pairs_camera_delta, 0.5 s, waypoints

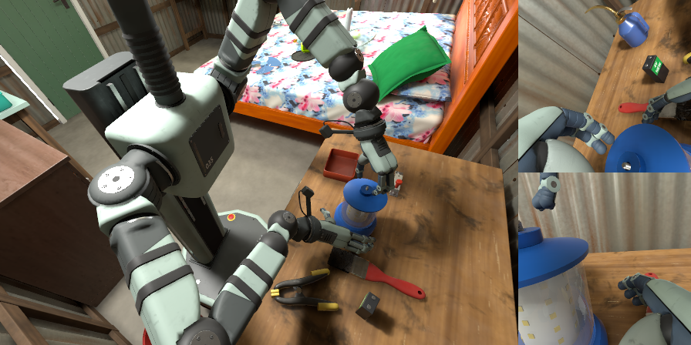R 237 138 619, 62 -11 78, 73 47 -51, 81, tips 13 -31 89, 18 110 90, 3 110 90, -10 111 88. L 262 23 551, 10 65 75, -45 -65 62, 43, tips 13 -12 105, 20 -67 105, 5 -67 105, -8 -34 55. Base. Camera 1398, -10 -66 -75

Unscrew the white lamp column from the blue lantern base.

R: position x=+0 y=+0 z=+0 rotation rx=-0.1 ry=+0.0 rz=+0.0 thumb thumb_x=+0 thumb_y=+0 thumb_z=+0 index index_x=+0 index_y=+0 index_z=+0 middle middle_x=+0 middle_y=+0 middle_z=+0 ring ring_x=+0 ring_y=+0 ring_z=+0 | L: position x=+2 y=+18 z=+16 grip=+1 thumb thumb_x=+0 thumb_y=+0 thumb_z=+0 index index_x=+0 index_y=+0 index_z=+0 middle middle_x=+0 middle_y=+0 middle_z=+0 ring ring_x=+0 ring_y=+0 ring_z=+0 | base forward=+0 left=+0 turn_left=+0.0
